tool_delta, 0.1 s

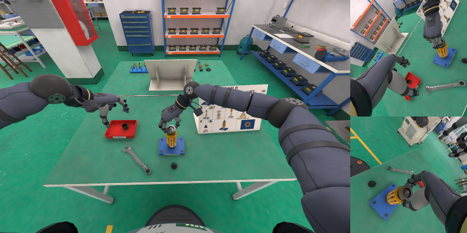R -21 498 369, 1 100 0, -94 0 -33, 39, tips 14 19 124, 24 73 125, 6 73 125, -10 42 56, -22 42 51. L -239 376 337, 0 100 0, -49 0 -87, 80, tips 15 1 125, 24 -94 126, 6 -94 125, -10 -41 67, -21 -39 60. Base. Head 0 48. Camera 685, 0 74 67, 100 0 0

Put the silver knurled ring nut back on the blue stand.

R502501500499500545486t504531491i498484496m500485495r500500501l501500500 L500500500t500500500i500500500m500500500r500500500l500500500
